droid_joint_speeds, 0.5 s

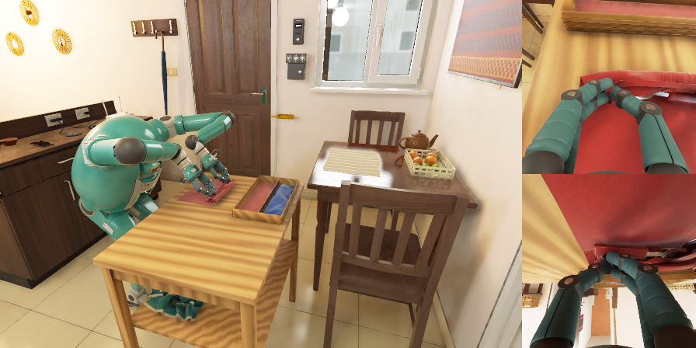R joints 131 58 -96 135 51 -85 23, 508 -81 800, 67 0 -74, 0 100 0, 0, tips 0 -6 147, 12 4 147, -12 7 148. L joints 121 56 -85 135 -132 93 18, 510 75 798, 68 0 -74, 0 -100 0, 0, tips 0 8 146, 12 -3 148, -12 -6 146. Torso joints 290. Base. Camera 1073 -1063 1356, -29 87 -39, 95 31 -1

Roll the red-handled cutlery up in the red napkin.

[-0.01, -0.01, 0.01, 0.06, 0.01, -0.05, 0.06, 1.00, 0.000, 0.000, 0.000, 0.000, 0.000, 0.000, 0.000, 0.000, 0.000, -0.01, -0.01, 0.00, 0.06, -0.01, 0.05, 0.05, 1.00, 0.000, 0.000, 0.000, 0.000, 0.000, 0.000, 0.000, 0.000, 0.000, 0.000, 0.000, 0.000, 0.000]
